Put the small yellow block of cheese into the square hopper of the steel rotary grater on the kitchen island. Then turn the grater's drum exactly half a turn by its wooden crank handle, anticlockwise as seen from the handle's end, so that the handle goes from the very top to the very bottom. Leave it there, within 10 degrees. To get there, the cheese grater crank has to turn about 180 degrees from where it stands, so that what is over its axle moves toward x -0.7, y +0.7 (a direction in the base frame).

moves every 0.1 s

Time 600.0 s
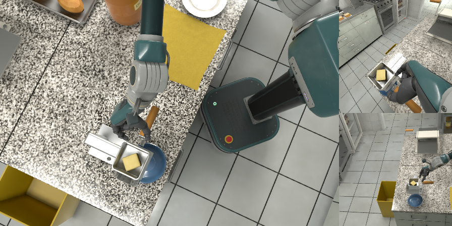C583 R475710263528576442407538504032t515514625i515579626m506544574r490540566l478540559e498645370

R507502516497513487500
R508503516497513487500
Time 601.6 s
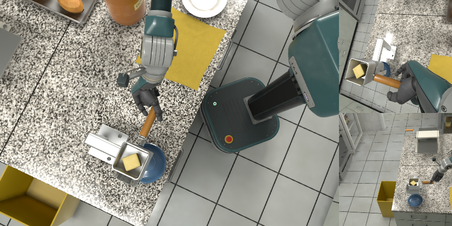C583 R485719279528558424436571530032t515514625i515579626m506544574r490540566l478540559e504653386

Rt500505500i500495500
Ri500494500
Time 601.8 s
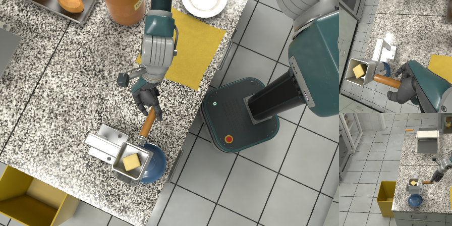C583 R485719279528558424436571530030t515515625i515578626m506544574r490540566l478540559e504653386

R501500499t500505500i500494500
Rt500504500i500494500
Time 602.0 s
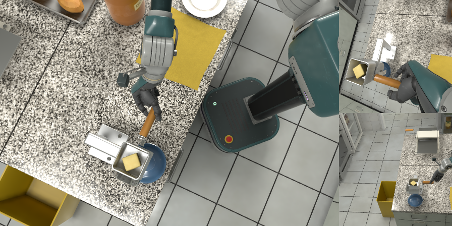C583 R485719279528558424436571530025t515519625i515574626m506544574r490540566l478540559e504653386

R502501499t500504500i500493500
Rt500504500i500493500
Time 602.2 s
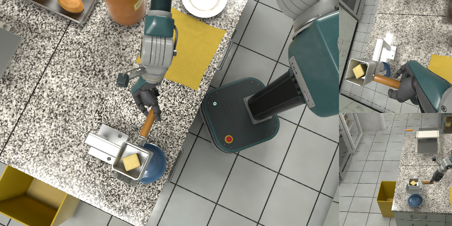C583 R485719279528558424436571530020t515521625i515570626m506544574r490540566l478540559e504653386

R503500499t500505500i500493500
R504500498t500505500i501493500
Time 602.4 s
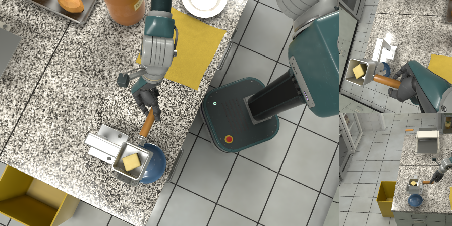C583 R485719279528558424436571530016t515524625i515566626m506544574r490540566l478540559e504653386

R507501497500500501500t500505500i501493500
R512502494500500502500t500505500
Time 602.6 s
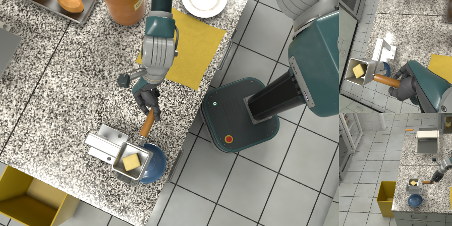C583 R486719279528558424436570530011t515527625i515563626m506544573r490540566l478540559e504653385

R517503492501500502500t500505500i500498499
R522506490501500502500t500503499i501494498
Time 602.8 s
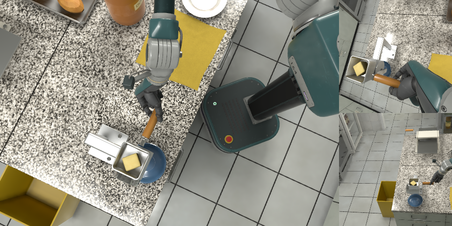C583 R488719277527559424435569531010t515528625i515562626m506543572r490540566l478540559e503653384

R525510488501500503500t501507498i502490497m499500500r500500499l501500499
R528516487502500503500t501511497i502486496m500500497r500500497l501500497
